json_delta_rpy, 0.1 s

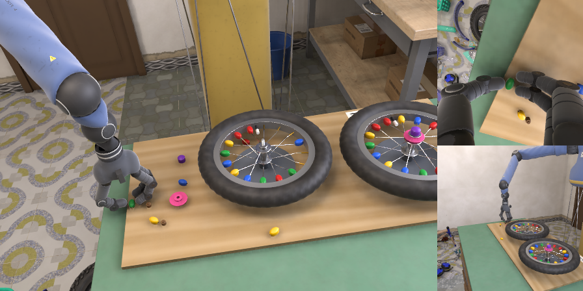R 649 -481 20, 0 0 -100, -24 97 0, 18, tips 0 -21 159, 15 20 160, -15 20 160. Camera 1359 -313 789, -74 9 -67, 22 97 -11

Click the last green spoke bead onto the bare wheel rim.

{"arm": {"grip": 0.08, "thumb": {"thumb_x": 0.0, "thumb_y": 4.9, "thumb_z": 0.0}, "index": {"index_x": 0.0, "index_y": -4.9, "index_z": 0.2}, "middle": {"middle_x": 0.0, "middle_y": -5.0, "middle_z": 0.0}}}
